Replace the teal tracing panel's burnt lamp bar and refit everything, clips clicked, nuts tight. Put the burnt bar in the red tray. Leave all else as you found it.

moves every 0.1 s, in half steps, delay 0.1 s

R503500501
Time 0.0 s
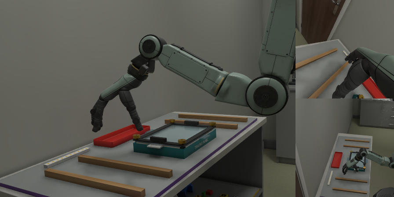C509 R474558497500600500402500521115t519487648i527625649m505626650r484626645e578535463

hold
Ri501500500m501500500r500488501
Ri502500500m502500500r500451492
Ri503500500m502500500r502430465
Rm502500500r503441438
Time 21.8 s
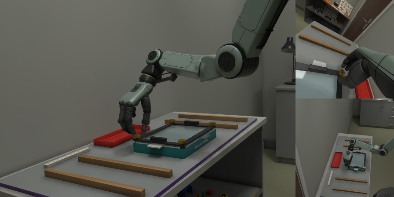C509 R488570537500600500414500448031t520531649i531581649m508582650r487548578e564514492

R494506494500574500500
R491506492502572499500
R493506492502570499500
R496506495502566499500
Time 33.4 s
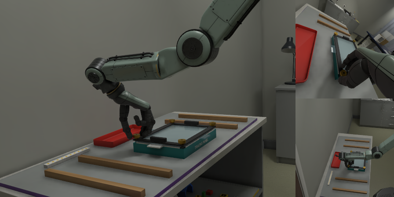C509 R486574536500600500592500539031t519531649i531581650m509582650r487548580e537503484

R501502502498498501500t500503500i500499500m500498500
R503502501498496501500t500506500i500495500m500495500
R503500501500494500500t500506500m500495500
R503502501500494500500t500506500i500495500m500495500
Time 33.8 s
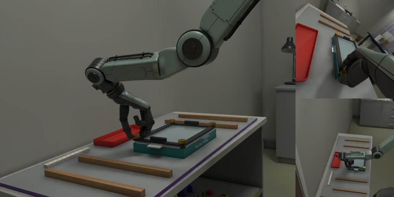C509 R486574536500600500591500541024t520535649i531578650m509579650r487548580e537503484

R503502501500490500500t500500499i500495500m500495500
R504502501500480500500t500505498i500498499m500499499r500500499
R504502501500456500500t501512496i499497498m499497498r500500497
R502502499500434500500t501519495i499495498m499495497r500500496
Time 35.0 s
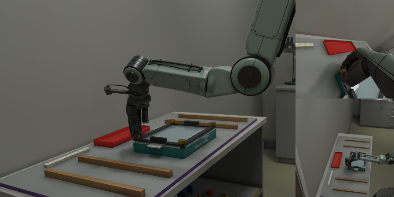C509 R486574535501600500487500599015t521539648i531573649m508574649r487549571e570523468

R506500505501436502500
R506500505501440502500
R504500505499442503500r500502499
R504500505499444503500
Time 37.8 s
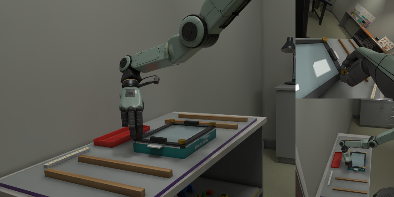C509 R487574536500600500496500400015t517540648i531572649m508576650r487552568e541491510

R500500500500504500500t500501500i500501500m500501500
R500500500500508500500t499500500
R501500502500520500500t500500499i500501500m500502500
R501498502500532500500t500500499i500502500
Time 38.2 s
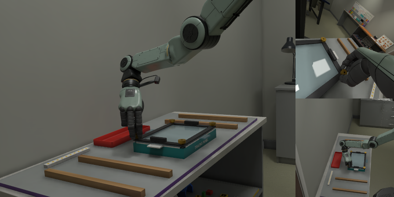C509 R487574536500600500490500400019t517538649i531573649m508577650r487552568e542492509

R503494501499546503500t500498499i500504500m500504500
R503492501499556503500t501494500i499506500m500505500r500498504
R502490499500564500500t502494501i499507501m500503500r500499506
R501490497500570500500i500504501r500499506
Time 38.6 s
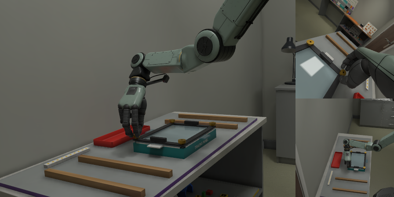C509 R487572536500600500455500411028t518534648i531579649m508582650r487551570e552503504

R499492498500572500500m501499500r500499506
R497498497500574500500i500499500r500498505
R496504493500576500500r500498505
R496506493502576499500
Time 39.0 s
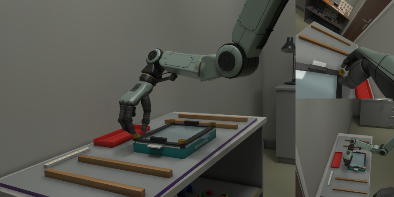C509 R488570537500600499414500448032t519531649i531582650m508582650r487549578e564514492

R493504492502574499500
R491506492502572499500
R494506494502570499500
R497504497502566499500
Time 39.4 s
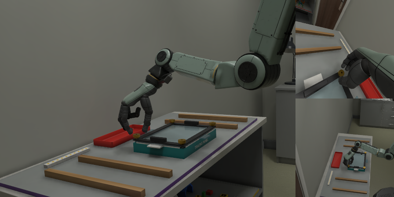C509 R487570536500600499400500502031t519531649i530581650m509581650r487548580e574522479

R498504501503562501500
R498504501503560501500
R500504500502558499500
R501504502502556499500
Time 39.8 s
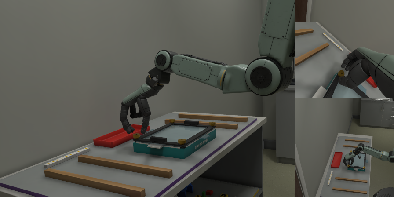C509 R487570535499600500412500548031t519531649i530581650m509581650r487548580e579524470

R501506502500556500500
R498504501499556498500
R498504501501556497500
R499504503501558497500
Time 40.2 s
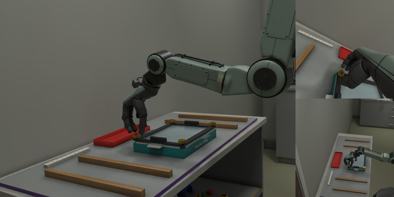C509 R487570535499600499440500580031t519531649i530581650m509581650r487548580e580525467

R501502502499560498500
R501502502500564500500
R501502504501568497500
R504502505499570498500
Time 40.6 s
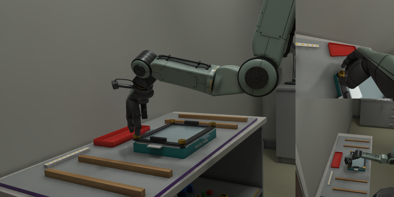C509 R486570535499600500484500599031t519531649i530581650m509581650r487548580e574524467

R504502505499572498500
R504502505499576498500
R504500505499576498500
R504506505497576499500
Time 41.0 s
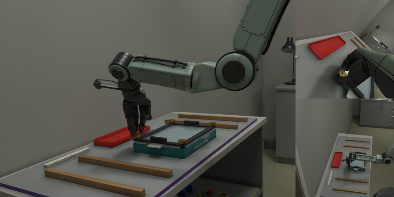C509 R486571535499600500539500592031t519531649i530581650m509581650r487548580e561519471

R504512505497576497500
R503514503497574497500
R501514502499570498500
R503512501499556498500
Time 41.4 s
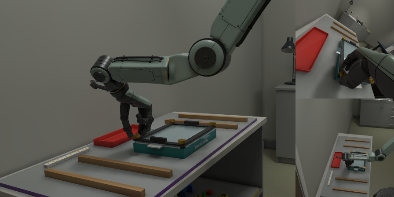C509 R486573536499600500583501556031t519531649i530581650m509581650r487548580e545510479

R504504501497530499500
hold
hold
hold
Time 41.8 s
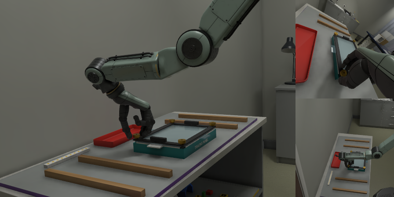C509 R486574536500600500592500539031t519531649i530581650m509581650r487548580e537503484

R501502502500498500500t500503500i500497500m500497500
R501502502500496500500t500505500i500495500m500495500
R503502501500494500500t500505500i500495500m500495500
R503502501500494500500t500505500i500495500m500495500
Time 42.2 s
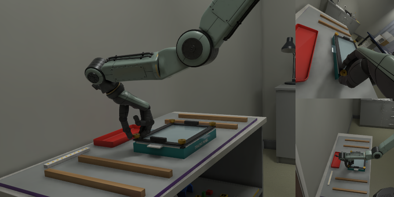C509 R486574536500600500591500541024t519534649i530578650m509578650r487548580e537503484

R504502501500490500500t501500500i500498500m500498500
R504502501500480500500t501504499i500498499m499499499r500500499
R503502501500456500500t501510497i500497498m499497498r500500497
R502502499500434500500t501516495i499494498m499494497r500500496
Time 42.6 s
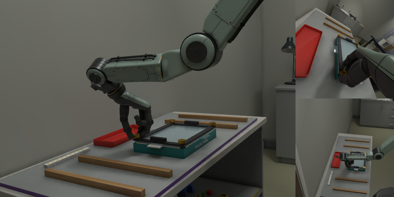C509 R486574536500600500585500552020t520536649i530574649m508575649r487548579e540505482

R504502499501424502500t500516495i499494498r500500496
R506500500501422502500m500493498r500500497
R507500502501422502500i499494499r500500497
R505502503501424502500r500500497
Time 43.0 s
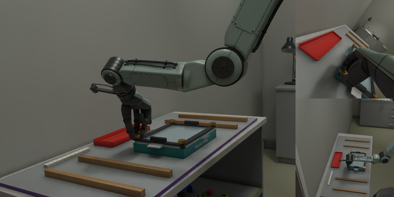C509 R486574535500600499543500590016t522538648i530573649m507574649r487548574e554516473

R505502503501424502500t498515496r500501497
R507500502501426502500i499495498r500501497
R507502502501430502500
R505502503501432502500t497515495r500501497
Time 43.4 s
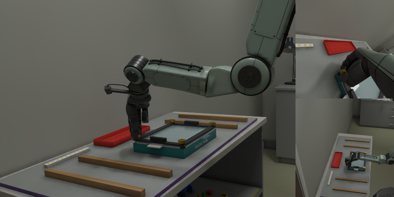C509 R486574535500600499488501599016t522538648i530573649m508574649r487549571e570523468

R505502503501436502500
R506502505501440502500
R506502505501442502500i499494498r500502499
R506500505499444503500
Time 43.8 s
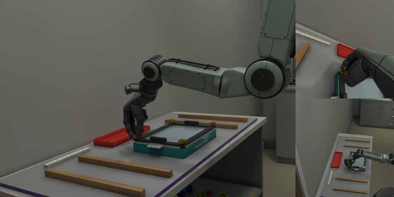C509 R486574535500600500443500582016t522539648i530573649m508574649r487550568e579525466

R504500505498444501500
R504502505500444500500
R504502505501444502500
R504502505499442503500t497513496i499493498
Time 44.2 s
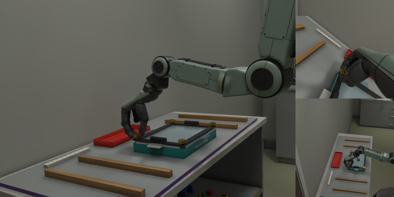C509 R486574535501600501414500551015t521539648i530573649m508574649r487552567e581525468

R504502505498440501500
R504502505498438501500
R504502505498436501500
R502502506498432501500
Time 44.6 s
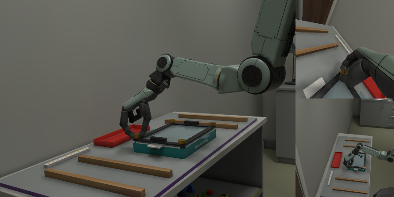C509 R487574535500600501400500507015t521539648i531573649m508574649r487552567e578523475

R502502506497428499500
R501502504497424499500
R501502504498422501500
R501502504500422500500
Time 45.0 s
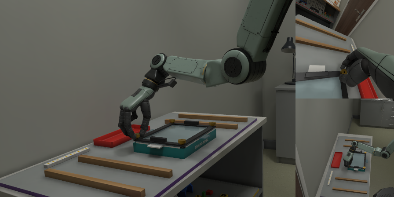C509 R487574535500600500411500453015t520539648i531573649m508574649r487552567e569518488

R501502504499422498500
R499502503499424498500
R499502503499426498500
R499500503499430498500m500492497
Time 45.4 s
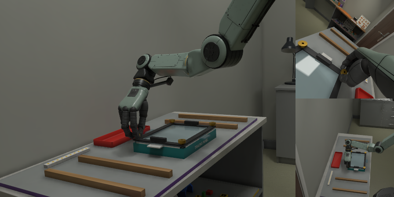C509 R487574536499600500452500412015t519539648i531573649m508575649r487552567e556507501

R498500501499434498500
R500500500499444498500
R500498500499468498500
R497496499
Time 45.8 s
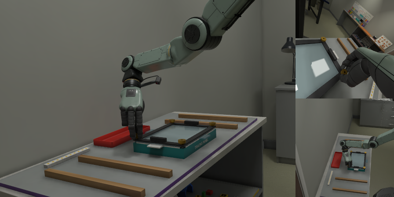C509 R487574536499600499495499400015t518540648i531573649m508576650r487552567e543493509

R499496498
R500494500t502511497m500491496
Rt502507498i499496499m500493497
hold
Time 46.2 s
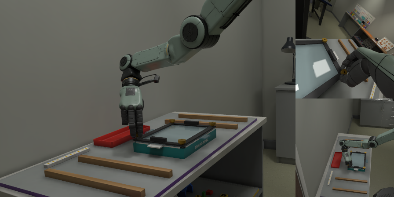C509 R487573536500600500496500400016t519539648i531572649m508575649r487552567e542492509

hold
R500502500t500508498m500495498
hold
R500494500500502500500
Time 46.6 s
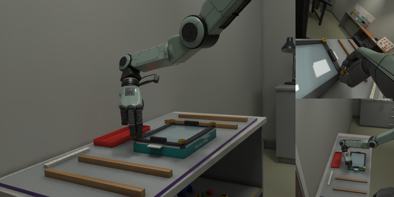C509 R487573536500600500496500400016t519538648i531572649m508574649r487552567e541492509

R498486501500504500500
R491490492500516500500
R479498481500534500500
R471502474500548500500t500510497i499495498m500494497
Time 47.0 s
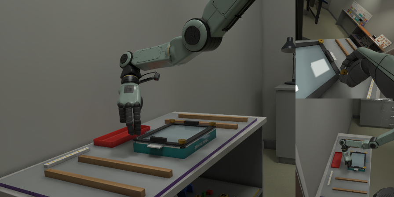C509 R485571535500600500486500401016t519538648i531572649m508574649r487552567e543494508

R468504470500554500500t501512497m500493497
R464506467500556500500t501514496i499494498
R464506465501556502500
R470514472501556502500
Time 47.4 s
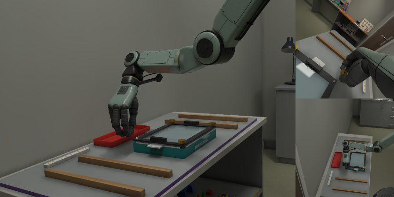C509 R478571529501600500448500414016t520538648i531572649m508574649r487552567e550504500

R477526480501558502500
R486536488500558500500
R494544494500556500500
R497548497501552502500
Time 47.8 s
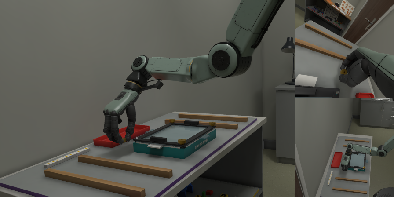C509 R475576526501600499417500444016t520538648i531572649m508574649r487552567e558513490

R497546499501544502500
R497540499503530501500
R498534501
R500522500
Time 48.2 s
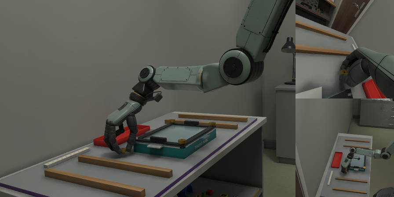C509 R475585525500600500405500469016t520538648i531572649m508574649r487552567e565518483

Rt501510497i499495498m500494498
R500504500t501508498i499496499m500495499
hold
hold
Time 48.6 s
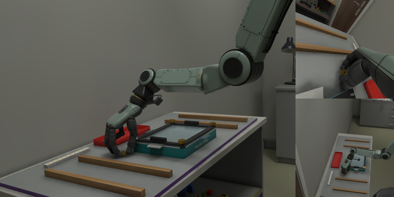C509 R474587525500600500405500469016t520538648i531572649m508574649r487552567e565518483

Rm500495498
Rt500506499i499497499m500497499
R503502501498502501500t500502500i500499500m500499500
R503502503t500500499i500501500m500501500
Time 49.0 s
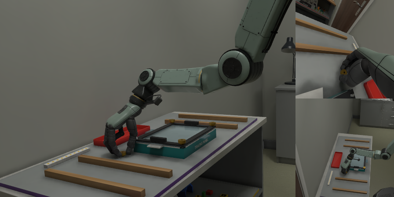C509 R474586525500600500405500469017t520537648i530572649m508574649r487552567e565518483

Rt501500500i500501500
Rt500499500i500501500m500501500
Rt500499500i500501500m500501500
Rt500495500i500504500m500504500
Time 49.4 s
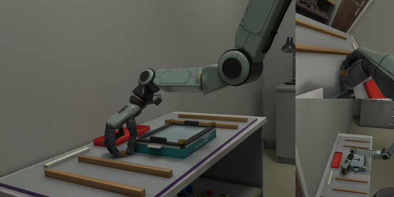C509 R474587525500600500405500470019t520537648i531574649m508576650r487552567e565518483

Rt500492500i500508500m500507500r500498504
Rt500491500i500508500m500507500r500497507
Rt500492500i500505500m500503500r500497508
R503496501t500494501i500501500m501501500r500499507
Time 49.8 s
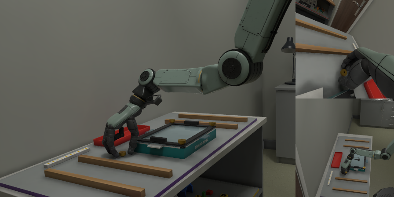C509 R474587525500600500405500470034t520529648i531582649m508583650r487549573e566518483

R503474501500504500500i500501500r500500506
R501452502500516500500t500503500i499500500m500499500
R503438501500536500500t501512498i499497500m500496499r500500499
R506434505500552500500t500503500i500499500m500500501r500499500
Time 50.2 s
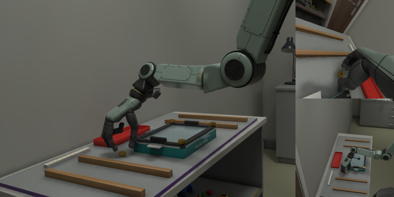C509 R474579525500600500402500479036t520527649i530583649m508582650r487549580e567519481

R512442513500558500500t500503500m500499500
R521456527500560500500t499497501m500502500r500500501
R531474545500560500500m500501500
R539486559500560500500
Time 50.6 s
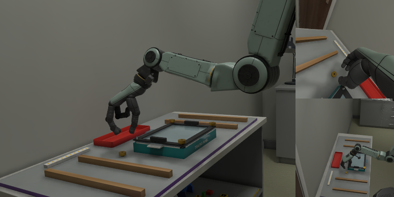C509 R477567529500600500403500523032t520531648i531582650m508582650r487548579e574522474

R547492563500560500500
R547490563500560500500
R547492563502560499500
R547492563501560497500
